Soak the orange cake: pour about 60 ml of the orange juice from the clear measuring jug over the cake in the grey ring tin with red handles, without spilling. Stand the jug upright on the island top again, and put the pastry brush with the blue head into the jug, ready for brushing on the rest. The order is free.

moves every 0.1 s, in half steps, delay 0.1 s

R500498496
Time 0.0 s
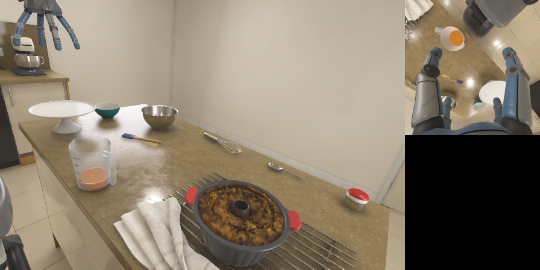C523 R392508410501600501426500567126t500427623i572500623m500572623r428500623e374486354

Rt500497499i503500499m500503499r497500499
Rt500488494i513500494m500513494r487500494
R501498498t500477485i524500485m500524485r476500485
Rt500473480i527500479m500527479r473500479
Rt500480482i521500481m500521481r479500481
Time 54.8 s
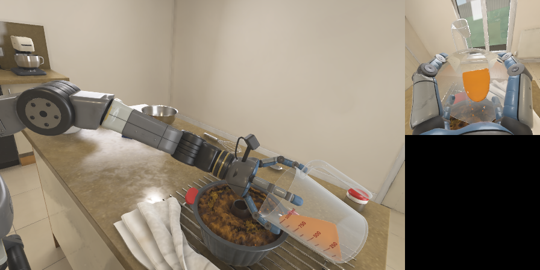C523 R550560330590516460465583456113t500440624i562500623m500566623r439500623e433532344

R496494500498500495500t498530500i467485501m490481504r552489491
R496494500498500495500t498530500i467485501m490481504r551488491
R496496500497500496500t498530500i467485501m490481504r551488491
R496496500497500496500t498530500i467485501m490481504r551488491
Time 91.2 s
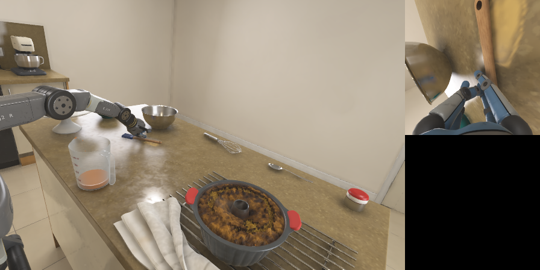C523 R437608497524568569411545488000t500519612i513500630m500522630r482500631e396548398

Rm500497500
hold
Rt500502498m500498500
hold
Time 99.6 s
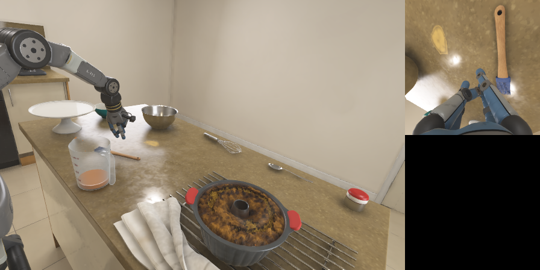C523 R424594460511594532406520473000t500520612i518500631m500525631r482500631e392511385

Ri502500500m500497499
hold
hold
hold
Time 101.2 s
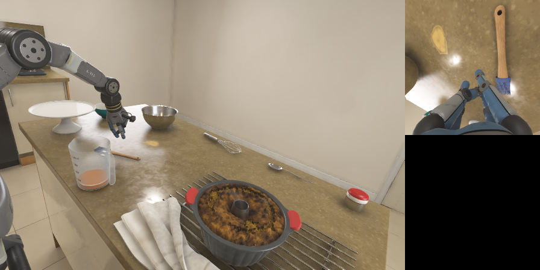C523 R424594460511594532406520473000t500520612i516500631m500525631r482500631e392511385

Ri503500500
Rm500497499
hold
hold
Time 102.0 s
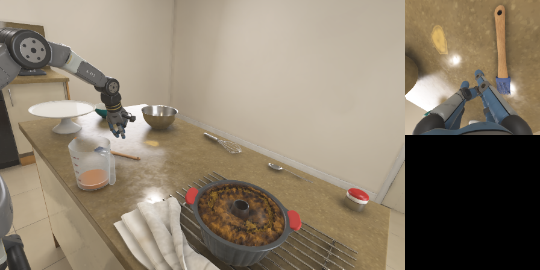C523 R424594460511594532406520473000t500517614i518500631m500525631r479500631e392511385

Rt500422509i568500480m500544493r432500479
Rt500437497i548500480m500534491r450500479
Rt500464492
Rt500484493
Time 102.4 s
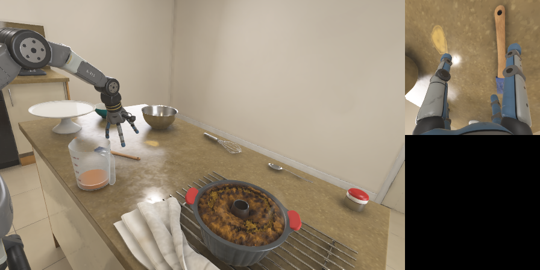C523 R424594460511594532406520473118t500436628i585500618m500568626r413500616e392511385

Rr493500494
Rt500497498i503500497m500501499
Ri503500497
Ri503500497
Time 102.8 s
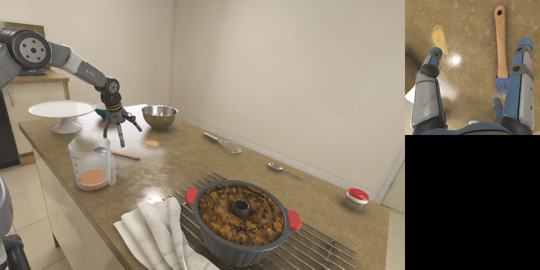C523 R424594460511594532406520473126t500427623i591500613m500573623r405500609e392511385

Ri503500497
hold
R502498496500504500500t500511500i506500495m500487500
R503498495499510502500t500513500
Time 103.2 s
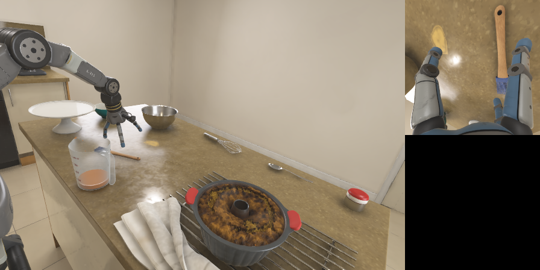C523 R424594460511594532406520473126t500427623i590500614m500572623r404500608e392511385

R504498493500522504500t500512500m500488500
R508498489499538506500t500508500m500489500
R510498485499552511500t500506500m500488500
R513498484498562512500t500505500m500488500
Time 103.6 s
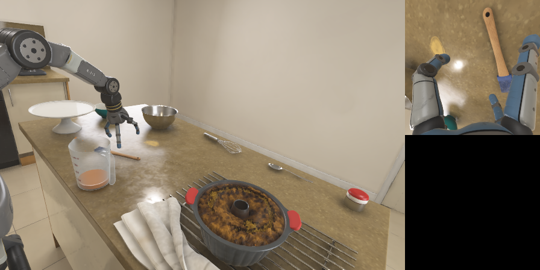C523 R425594458514595529402516494100t500443623i596500609m500556623r404500608e391511386

R516496483498566512500t500506500m500488499
R515496481498568512500t500507500m500488495
R515496481497568514500t500508500m500488492
R515496481497568514500t500508500m500487490
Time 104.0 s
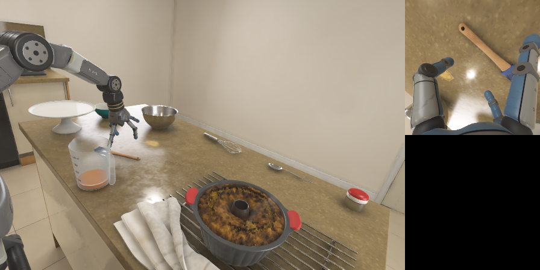C523 R428594455516597520409507541076t500450623i596500609m500540620r404500608e392513386

R517496482498568512500t500508497m500488492
R517498482498568512500t500508495m500490496
R515498481497568514500t500510492m500497498
R515498481497568514500t500512490m500497499
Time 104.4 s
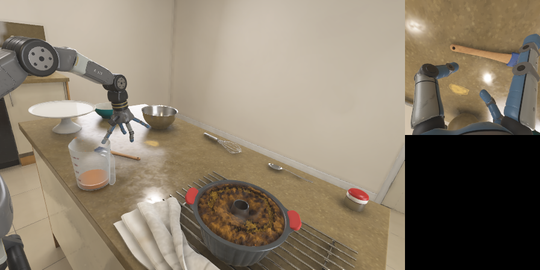C523 R432594451514599510440500580052t500461620i596500609m500527612r404500608e394516387

R517496482498568512500t500511493
R517498482498568512500t500508496
R515500481498566512500t500501502i499500501m500493498r501500501
R515506481498562512500t500494503i500500499m500499500r499500500
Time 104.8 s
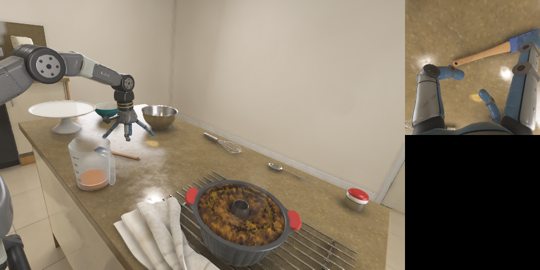C523 R435594448507600503487498599038t500474612i596500609m500525611r404500608e398520388

R517514482497550510500t500499499
R517522482498538508500t500506497i500500499m500499500
R511524483500524504500t500506498i503500497m500502501
R508520489501512503500t500503499i503500497
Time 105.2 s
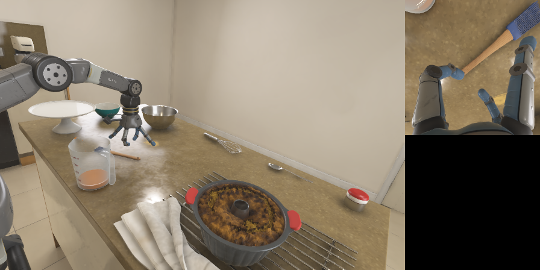C523 R438598444501600500521500598035t500474611i593500611m500523610r404500609e402525388

R505514491500506500500
R501506494500502500500m500501500
R499498497
hold
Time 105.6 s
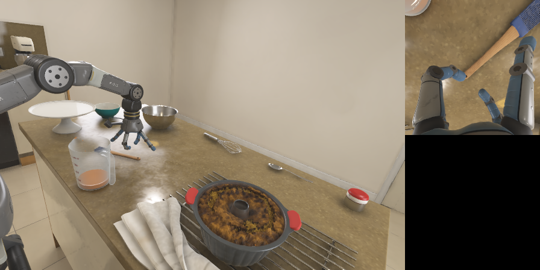C523 R439601443500600500525500597036t500476611i593500611m500525611r405500609e403526388

hold
hold
hold
hold
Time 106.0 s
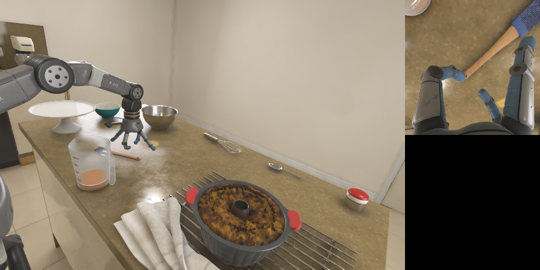C523 R439601443500600500525500597036t500476611i593500611m500525611r405500609e403526388

hold
hold
hold
hold
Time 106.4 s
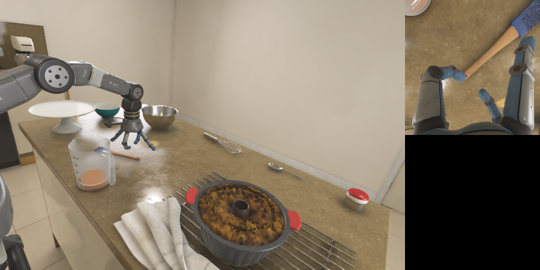C523 R439601443500600500525500597036t500476611i593500611m500525611r405500609e403526388

hold
hold
R501506498i503500497m500499500r499500499
R501516498t500503499i502500498m500496498r500500499
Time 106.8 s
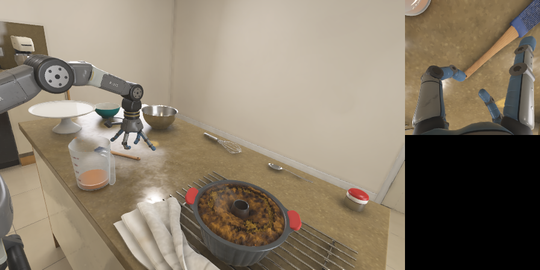C523 R439601443500600500525500597036t500476611i593500611m500525611r405500609e403526388

R502530496t500501500i503500497m500499500r499500499
R502542496t500502499i503500498m500497498r499500499
R503544499t500500501i502500498m500501501
R503538499i503500497r497500497
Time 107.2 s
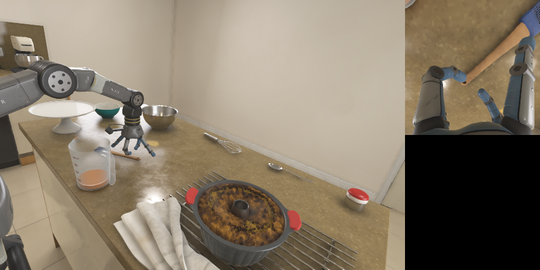C523 R439608444500600500525500597031t500477610i594500611m500522610r406500611e404529389

R501530498m500501501
R500522496i502500498
R500516496
R499514497i499500501
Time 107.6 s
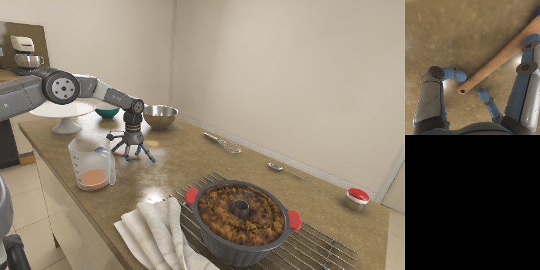C523 R440614444500600500525500597032t500477611i597500607m500523611r406500611e405533390

R497512496i499500501
R496512498r498500498
Ri498500502r498500498
hold
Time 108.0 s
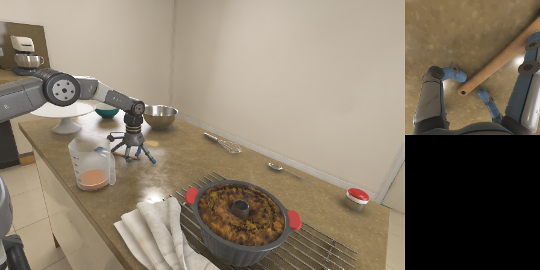C523 R440615444499600501525499597032t500477611i600500605m500523611r406500610e405534390

Ri497500503m500500501r497500498
Rt500499501i496500504r497500497
hold
Ri495500505r498500498
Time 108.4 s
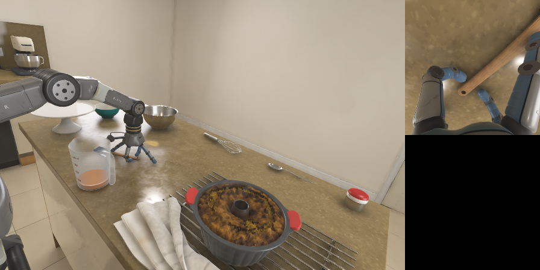C523 R440615444499600501525499597032t500477611i600500605m500523610r404500609e405535390

Ri494500506r499500500
Ri493500507m500501502
Ri492500507r501500501
Ri493500506
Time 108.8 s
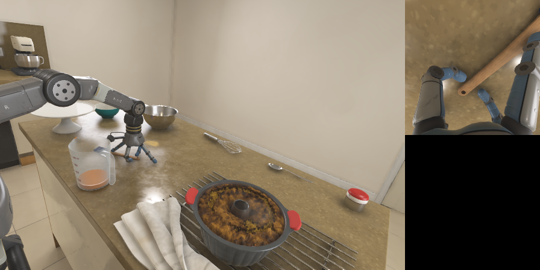C523 R440615444498600501525499597032t500477611i599500605m500522611r403500608e405535390

Ri493500507
Rt500499502i490500509m500502502r501500501
hold
hold
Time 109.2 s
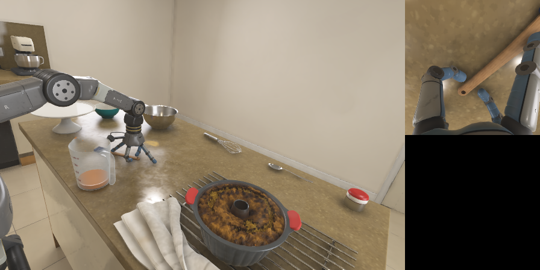C523 R440615444498600501525499597032t500477611i599500606m500522611r404500609e405535390

Rt500499502i492500508m500502502r501500501
hold
Ri491500508
hold
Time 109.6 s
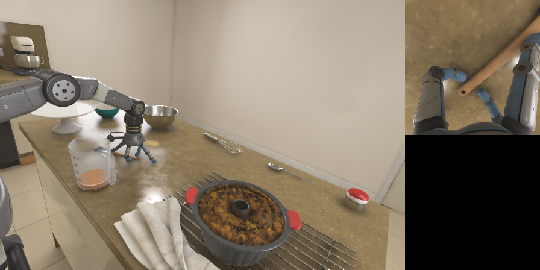C523 R440615444498600501525499597032t500477611i598500606m500523611r404500609e405535390

Rt500503501i492500507m500498501r499500499
Rt500504500i496500503m500495500
Rt500504500i498500502
Rt500504500m500495500
